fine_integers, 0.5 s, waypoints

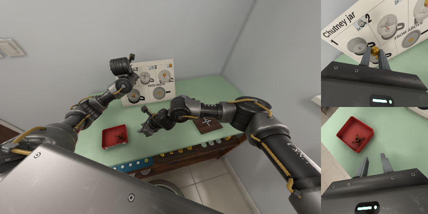R 385 223 85, 3 66 -75, 100 -8 -3, 35. L 629 375 226, 64 21 -74, -14 -91 -39, 22. Base. Head 18 49. Camera 124 25 621, 62 20 -75, 31 -95 0
38473,22262,8494,-18787,-17212,-6788,3544,62873,37468,22560,-26321,3846,-9185,2217,0,0,0,3140,8543

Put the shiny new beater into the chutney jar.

48104,4087,9688,-23136,-14026,-6810,3544,62889,37432,22584,-26313,3845,-9187,0,-2,0,-3,3133,8543
